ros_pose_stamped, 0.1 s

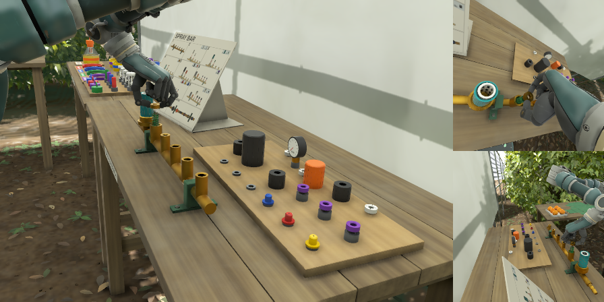R 420 86 123, 0 -1 -100, 87 -50 0, 10, tips 18 30 106, 18 64 108, 6 45 63, -10 42 56, -22 41 51. Base. Camera 94 -815 369, 48 81 -34, 87 -49 4
pose: {position: {x: 0.4201, y: 0.0862, z: 0.1235}, orientation: {x: 0.866, y: 0.500, z: -0.003, w: 0.004}}
gripper: {position: 0.0096}
thumb: {thumb_x: 0.0176, thumb_y: 0.0296, thumb_z: 0.1062}
index: {index_x: 0.0176, index_y: 0.0636, index_z: 0.1080}
middle: {middle_x: 0.0061, middle_y: 0.0447, middle_z: 0.0633}
ring: {ring_x: -0.0102, ring_y: 0.0419, ring_z: 0.0564}
little: {little_x: -0.0215, little_y: 0.0410, little_z: 0.0513}
base: {forward: 0.0000, left: 0.0000, turn_left: 0.000}

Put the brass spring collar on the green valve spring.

pose: {position: {x: 0.4203, y: 0.0866, z: 0.1212}, orientation: {x: 0.866, y: 0.500, z: -0.003, w: 0.004}}
gripper: {position: 0.0000}
thumb: {thumb_x: 0.0172, thumb_y: 0.0317, thumb_z: 0.1048}
index: {index_x: 0.0185, index_y: 0.0577, index_z: 0.1052}
middle: {middle_x: 0.0061, middle_y: 0.0448, middle_z: 0.0632}
ring: {ring_x: -0.0104, ring_y: 0.0421, ring_z: 0.0562}
little: {little_x: -0.0211, little_y: 0.0410, little_z: 0.0512}
